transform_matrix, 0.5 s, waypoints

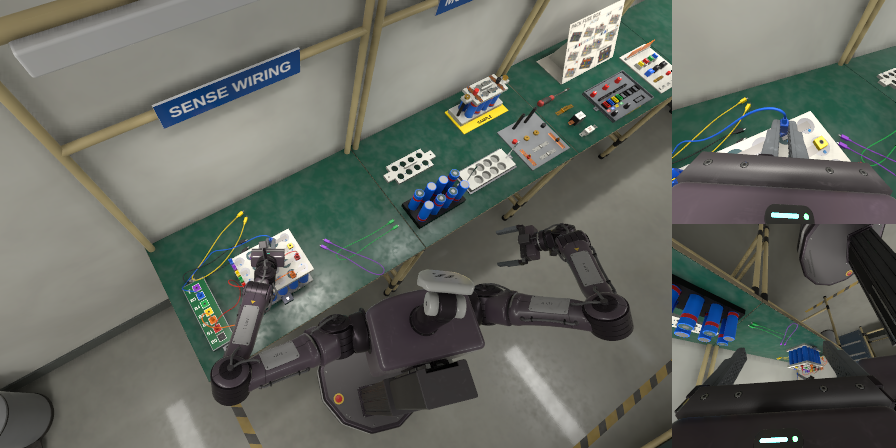R 268 -419 285, 23 63 -74, -94 34 0, 110. L 474 367 209, 81 -16 -56, -20 -98 0, 11. Base. Camera -94 343 1560, 40 -15 -91, -22 -97 7
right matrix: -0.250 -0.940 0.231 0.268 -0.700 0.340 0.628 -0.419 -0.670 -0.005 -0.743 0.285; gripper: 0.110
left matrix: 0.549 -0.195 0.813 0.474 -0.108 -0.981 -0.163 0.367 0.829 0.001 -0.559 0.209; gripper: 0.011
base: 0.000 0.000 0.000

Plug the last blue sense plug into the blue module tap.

right matrix: -0.251 -0.940 0.230 0.268 -0.700 0.340 0.628 -0.419 -0.669 -0.003 -0.743 0.285
left matrix: 0.557 -0.192 0.808 0.491 -0.107 -0.981 -0.160 0.362 0.824 0.003 -0.567 0.186; gripper: 0.000
